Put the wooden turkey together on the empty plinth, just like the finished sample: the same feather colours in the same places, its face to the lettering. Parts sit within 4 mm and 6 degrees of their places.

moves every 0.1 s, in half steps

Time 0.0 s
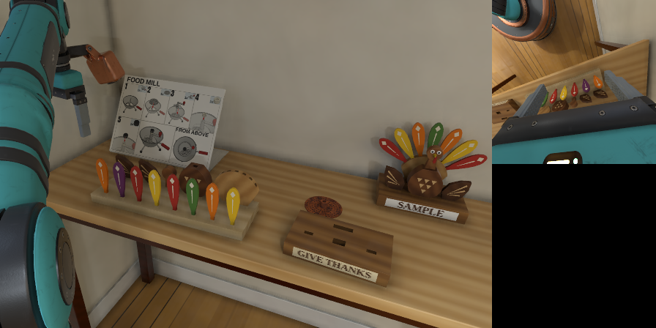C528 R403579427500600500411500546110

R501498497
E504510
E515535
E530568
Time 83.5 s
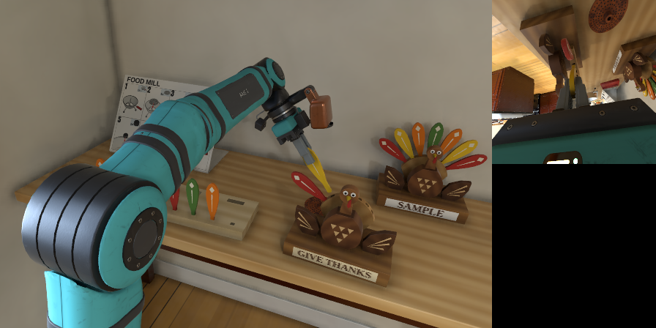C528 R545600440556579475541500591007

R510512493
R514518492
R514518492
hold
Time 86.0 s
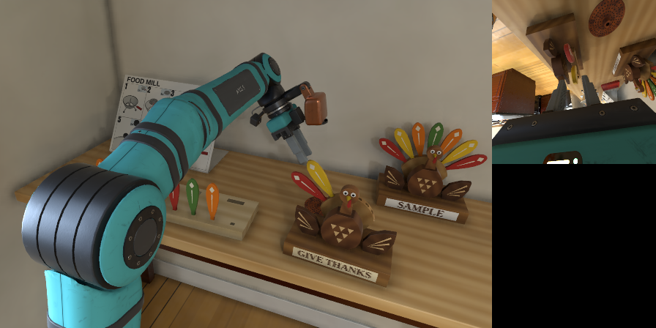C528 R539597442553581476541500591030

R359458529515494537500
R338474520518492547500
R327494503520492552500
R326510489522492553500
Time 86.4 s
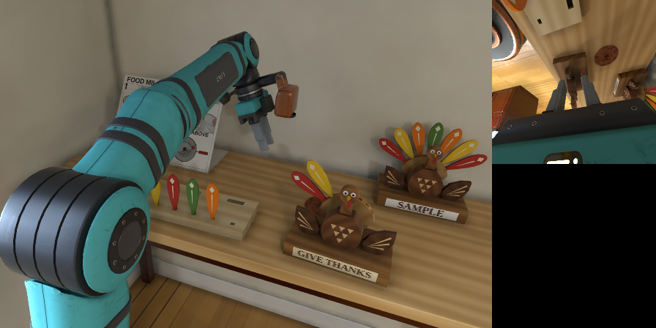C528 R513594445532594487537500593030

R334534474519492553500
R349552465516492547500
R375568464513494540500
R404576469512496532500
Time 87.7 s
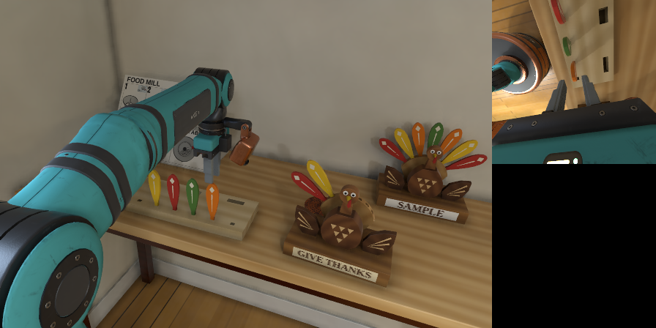C528 R482614438500600500533500595030

R499556498
R499566498
R501560497
R501546496
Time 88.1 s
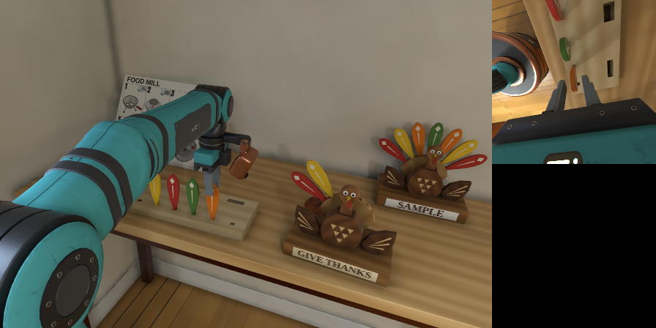C528 R482624439500600500533500595030

R501524496
R499510496
hold
hold
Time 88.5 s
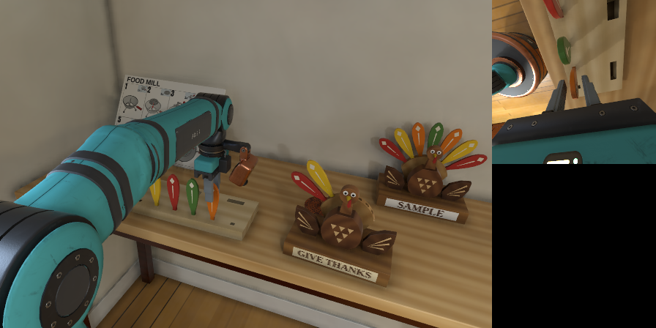C528 R482628438500600500533500595030

hold
R499498498500500500470
hold
hold
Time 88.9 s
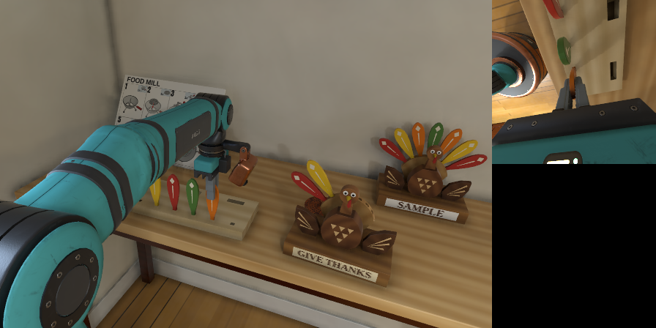C528 R482628438500600500533500595007

hold
R501492497
R501484497
R501472497
R500460500
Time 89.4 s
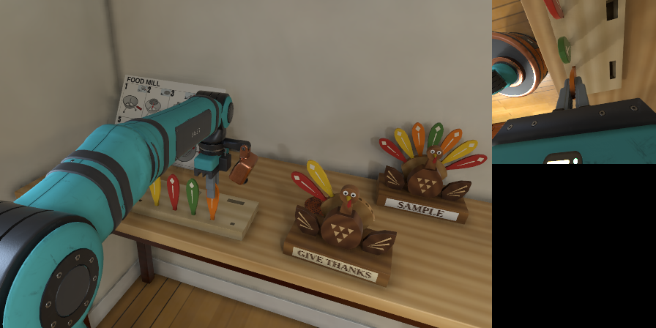C528 R482626438500600500533500595007

R499450498
R499444498
R499450498
hold
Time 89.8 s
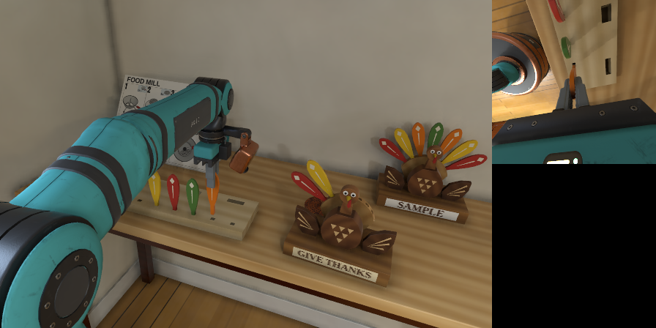C528 R482618438500600500533500595007

hold
hold
hold
R505474496
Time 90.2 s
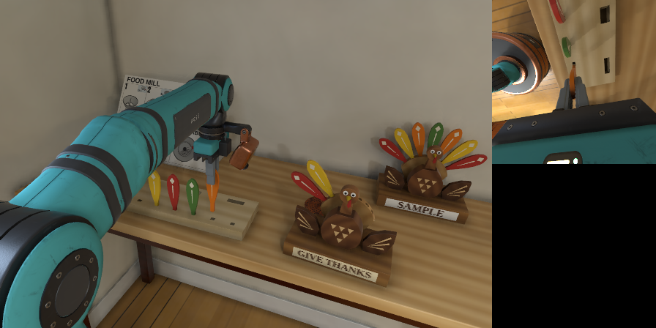C528 R482616439500600500533500595007

R513450495499500498500
R533418491498500494500
R555396487497502491500
R583386482495504487500
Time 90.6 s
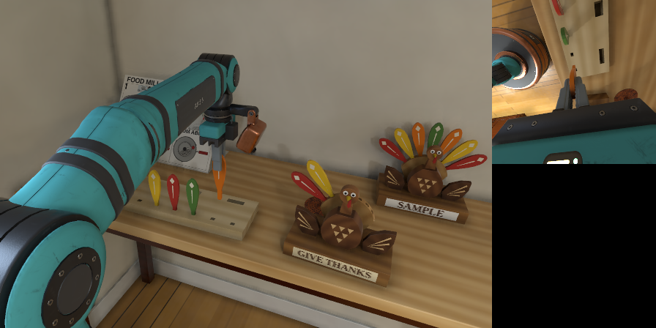C528 R488603437503600499533500594007

R605384480495504485500
R624390477495504485500
R635400479494504483500
R644412479494506483500
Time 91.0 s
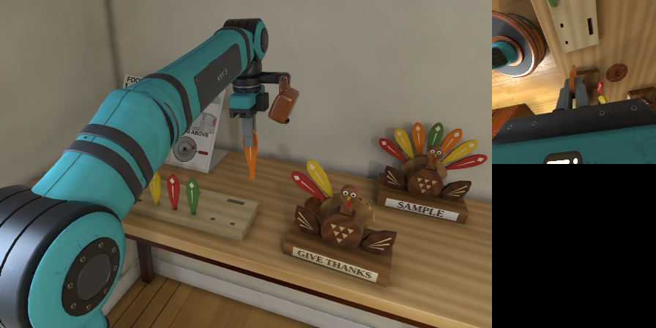C528 R508585434511599496535500594007

R651428482493506481500
R660448486493506481500
R662468492493506481500
R658492501493504481500
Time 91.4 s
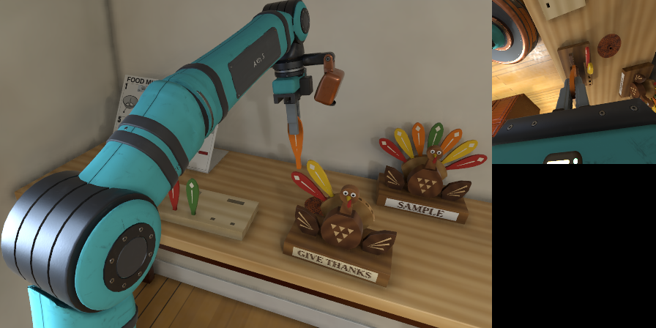C528 R534577433520598492538500592007

R644516508492504482500
R616546512493504483500
R586570513495504487500
R556580508496502491500
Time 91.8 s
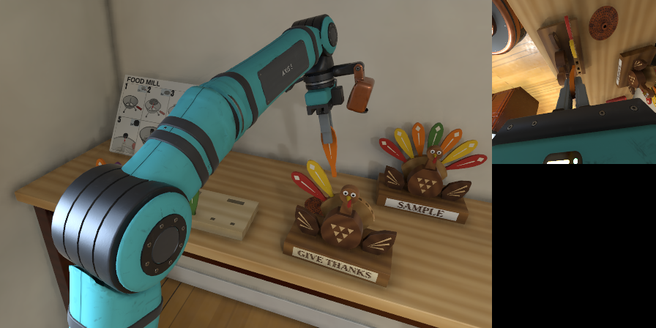C528 R553585435528595487540501591007

R536572502
R518548496
R507522497
hold
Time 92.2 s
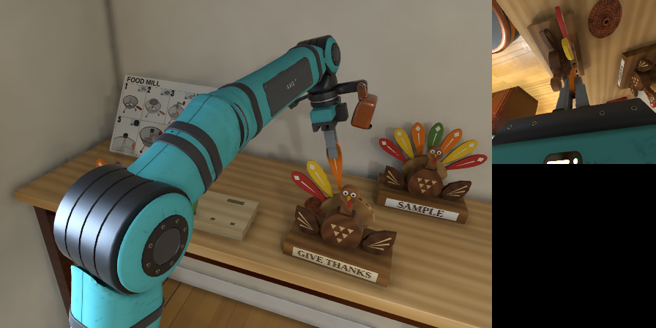C528 R557593435529595487540500591007

hold
hold
R501506497
R503514497500502500500
R505518496
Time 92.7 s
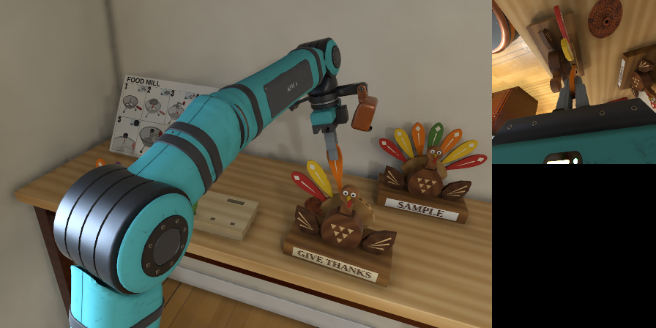C528 R557595435529595487541500591007

R505518496
R506522495
R508528494502500499500
R508530494
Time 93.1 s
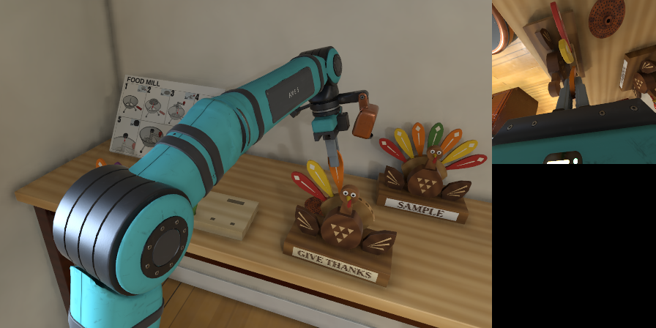C528 R558599434529595487541500591007

R508524494
R505514496
R501506497
hold
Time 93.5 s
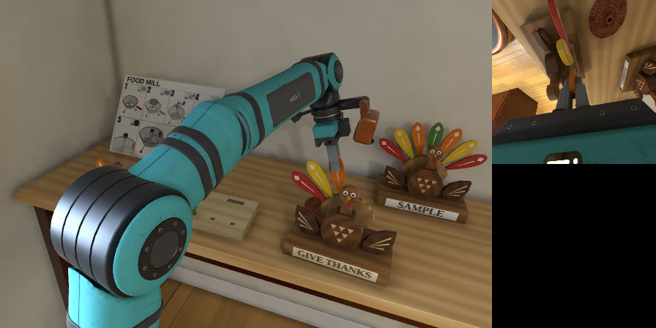C528 R559601434529595487541500591007

hold
R499502498500500500523
hold
hold
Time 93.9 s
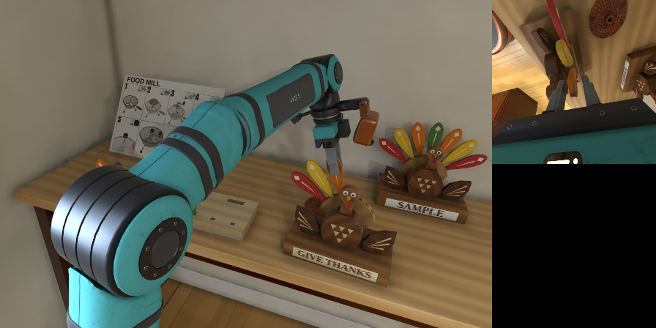C528 R559602434529595487541500591030

hold
R496486500
R488470503
R479450507
R468434512
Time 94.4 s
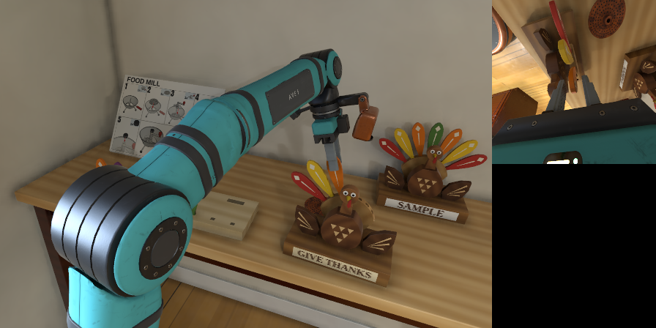C528 R557597435529595487541500591030

R447428520502498504500
R417426529503498507500
R385436537505496511500
R359448537506496513500
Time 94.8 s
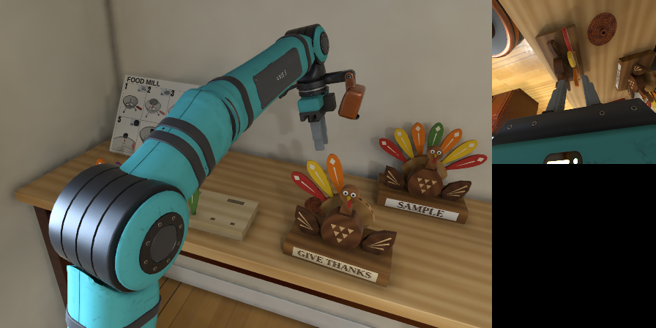C528 R546587439527596489540499592030

R343466530505496517500
R332480520506494519500
R330498509506494519500
R330516504508494518500
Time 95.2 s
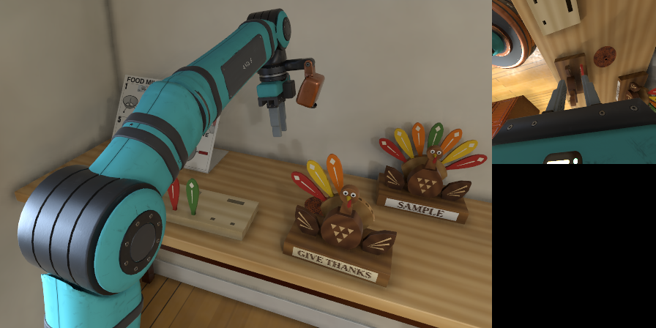C528 R516583443517598493537500593030

R333532498508496519500
R338550498507496519500
R342564497507496517500
R349578498506494517500
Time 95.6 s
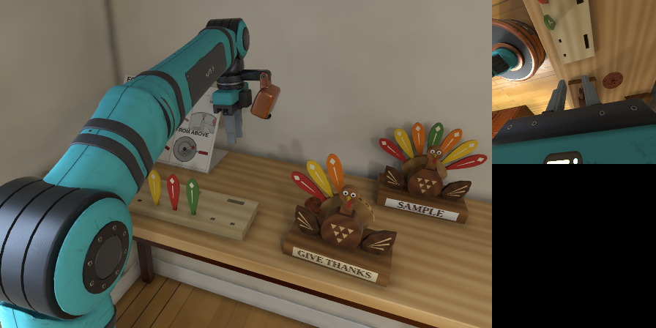C528 R490591443509600497535500594030

R364588497504496516500
R383596496504496516500
R411596495
R441586495503498508500
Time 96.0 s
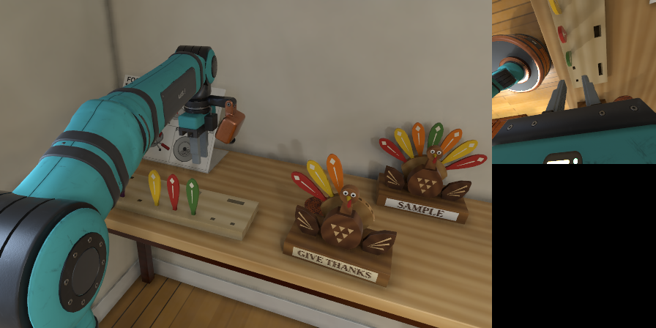C528 R472605443502600499533500595030

R469564496
hold
R497514497
R499502498501500502500
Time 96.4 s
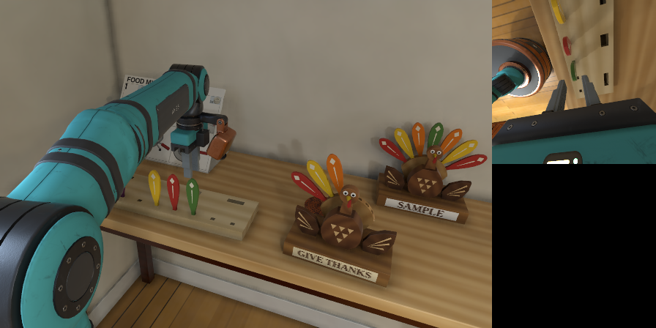C528 R468613443500600500532500595030

hold
hold
R501516497
R501536497
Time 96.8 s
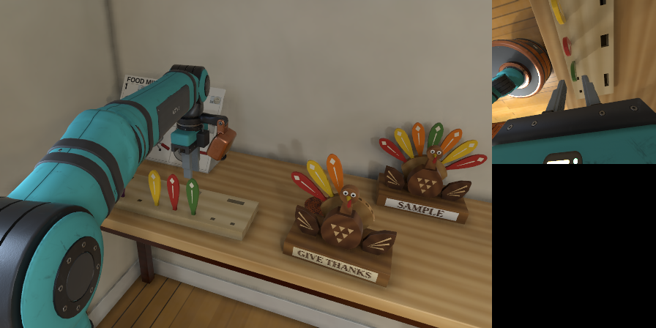C528 R468614443500600500532500595030

R501558497
R499566498
R499560498
R499546496
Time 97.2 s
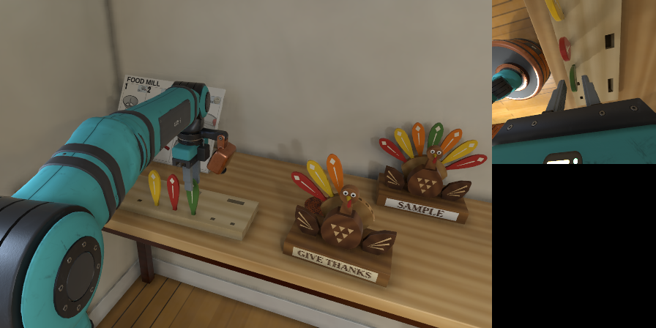C528 R468624443500600499532501595030

R501526496
hold
hold
hold
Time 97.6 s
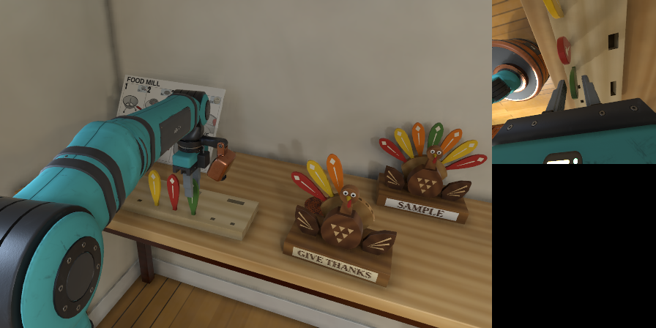C528 R469628443500600500532500595030

R499498498500500500470
hold
hold
hold
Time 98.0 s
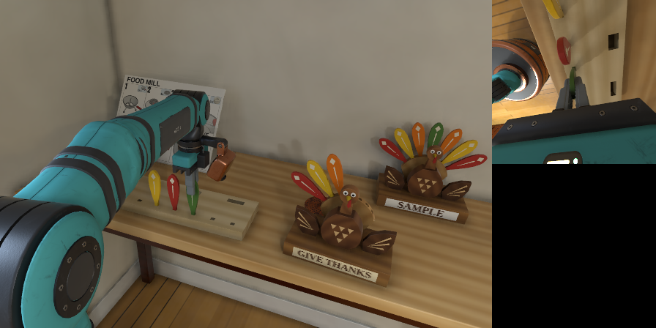C528 R468628443500600499532501595007

R501496497
R501488497
R501478497
R499466498
R499456498
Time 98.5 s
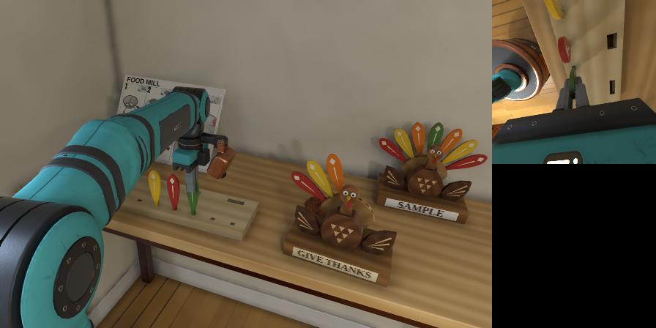C528 R468625443500600500532500595007

R499446498
R501444497
R501458497
hold
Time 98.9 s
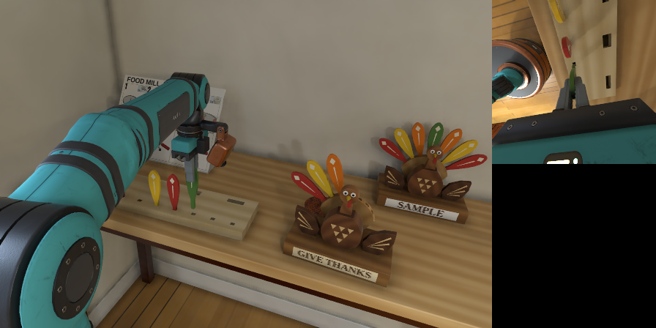C528 R469617443500600500532500595007

hold
R499496498
hold
hold
R505478496
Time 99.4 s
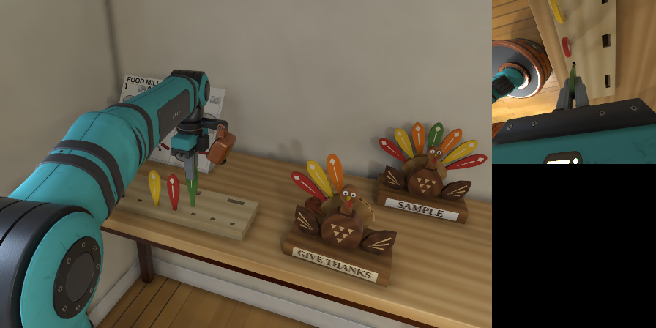C528 R468616443500600499532501595007

R513456495
R535428490
R558410484
R585400477500502500500
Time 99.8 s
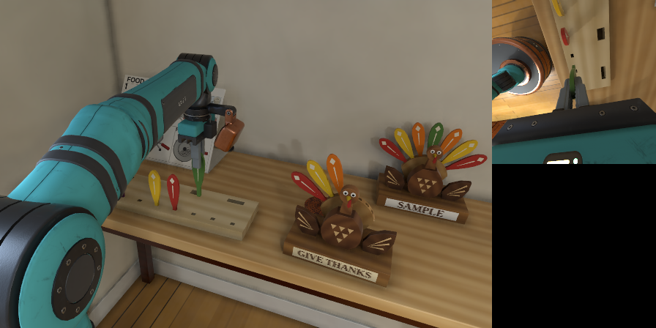C528 R475605442500600500532500595007

R604398471500504500500
R615404467
R623408463
R626414461499502498500
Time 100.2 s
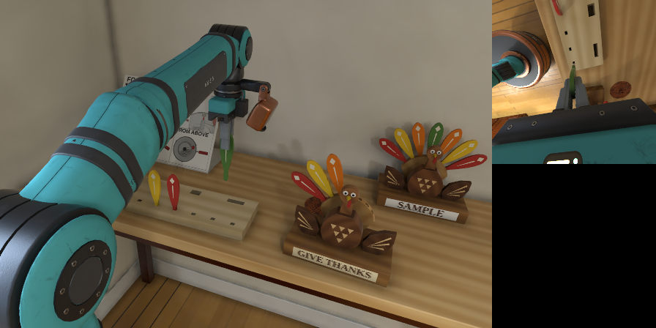C528 R494589437499600500534500594007

R630420460499504498500
R634426460
R639434460499504498500
R643444461
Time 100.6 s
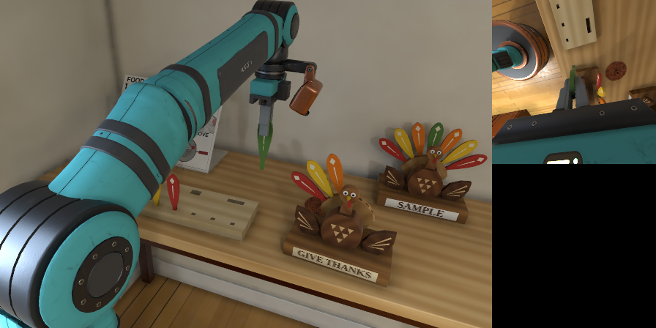C528 R516577431499600500536500593007

R646452462499504498500
R649466464
R651478469499504498500
R654494475
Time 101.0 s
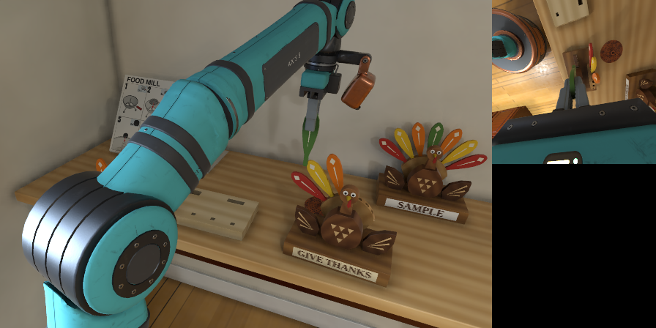C528 R541572425499600500537500593007

R652508482499504498500
R641526496
R621542511
R590562523502502499500
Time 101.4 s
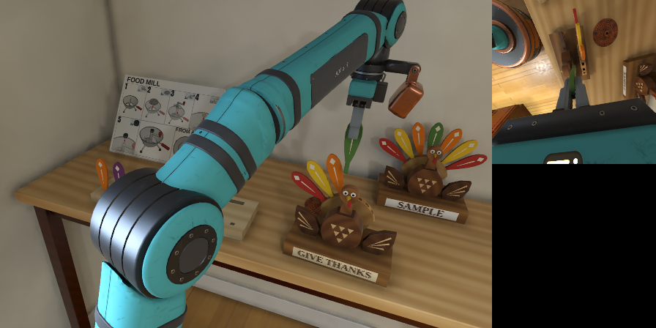C528 R564576425500600500539501592007

R558576530
R530576524502502499500
R511566515
R502542506
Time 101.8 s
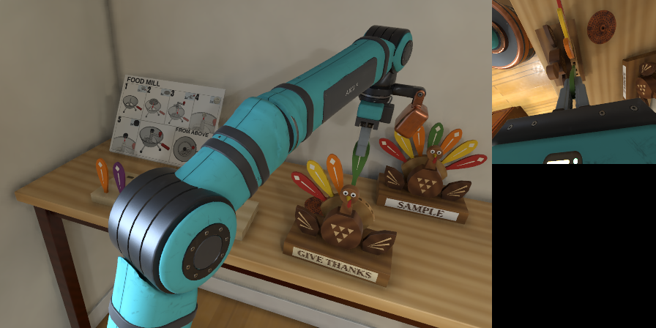C528 R570589429499600500540500592007

R498520501
R497504499
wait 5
R496496500
hold
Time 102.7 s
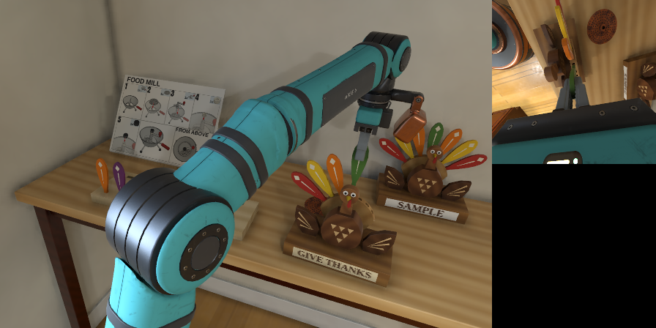C528 R570591429500600500540500592007

hold
hold
hold
R497506499
R497514499
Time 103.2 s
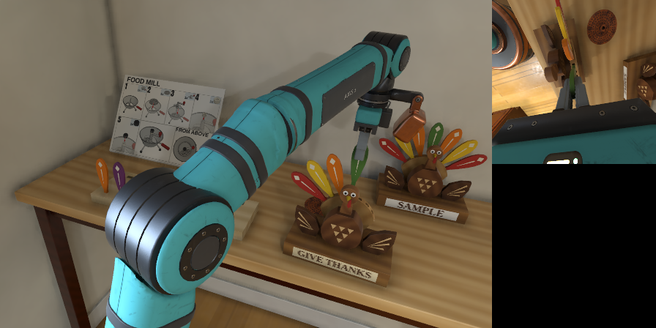C528 R569591429500600500540500592007

R497518499
R497518499
R497524497
R497530497
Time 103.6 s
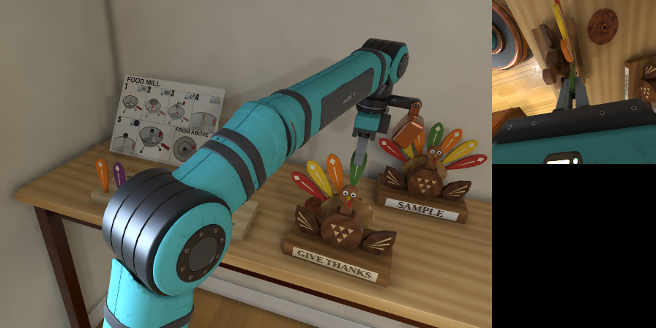C528 R569594429500600500540500592007

R497530499
R497526499
R497516499
hold
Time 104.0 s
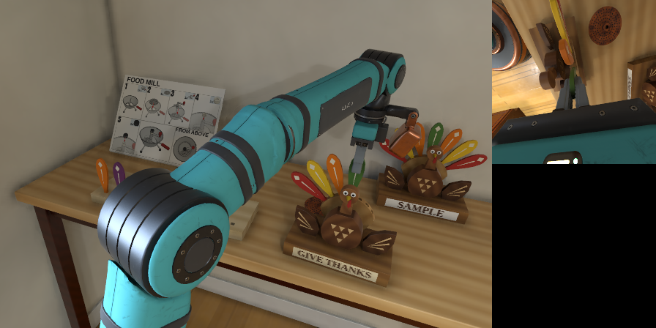C528 R569599429500600500540500592007

R497500499
hold
hold
R497500499500500500523
hold
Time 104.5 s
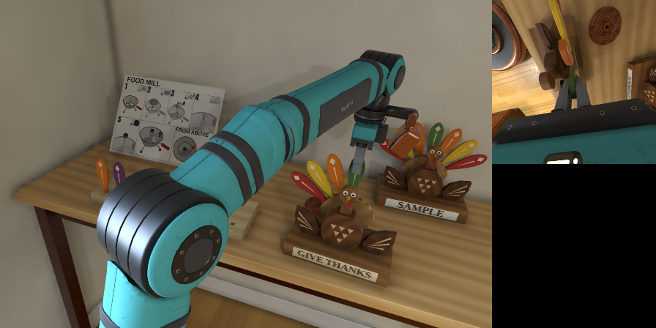C528 R569600429500600500540500592021

hold
hold
R497486499
R497468499
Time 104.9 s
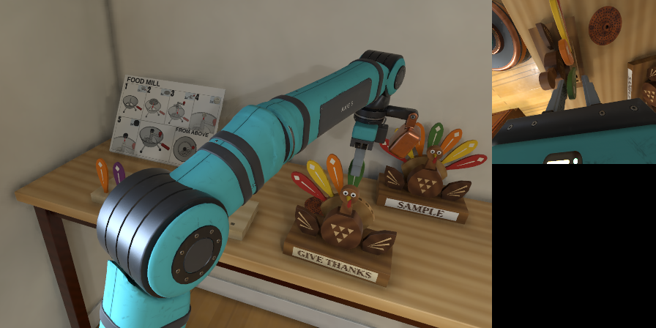C528 R569599429500600501540500592030

R494448501
R488436503
R466432513499500498500
R433434527498500496500
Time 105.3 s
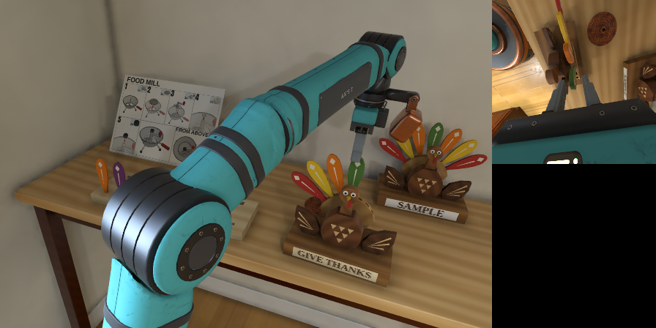C528 R565588431501600500540500592030

R398440540498500494500
R369448550497498493500
R356456554497498493500
R347466555497498493500
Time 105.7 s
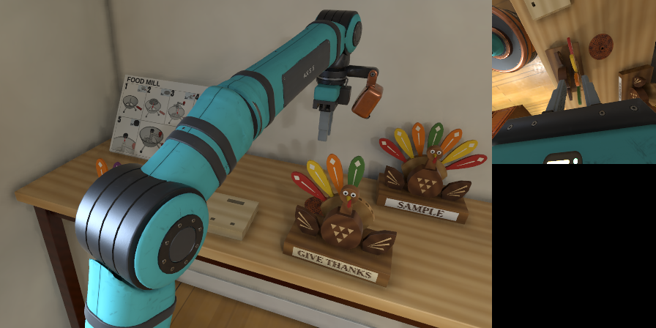C528 R546581439504600498539500592030

R345474554497498493500
R343480549496498491500
R342488547497498493500
R340496543497498493500
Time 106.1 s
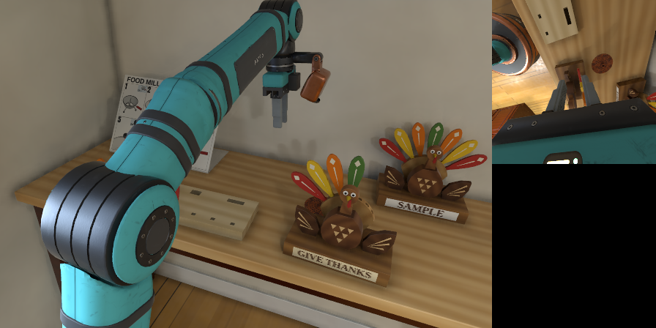C528 R520578448510599496538500592030

R340504536497496493500
R338510528497496493500
R339518523497498493500
R338526515497498493500
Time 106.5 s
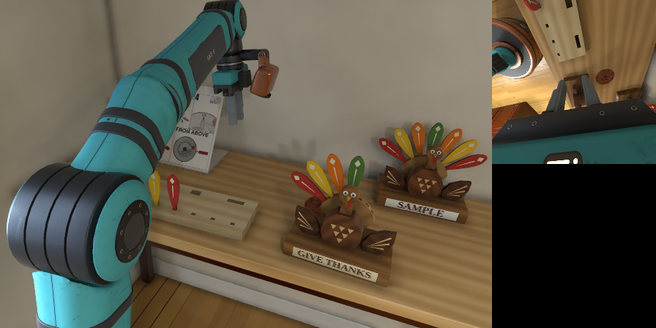C528 R493580453515599494537500593030

R337528513497498493500
R337524513497496493500
R339524516497498493500
R340528519497498493500
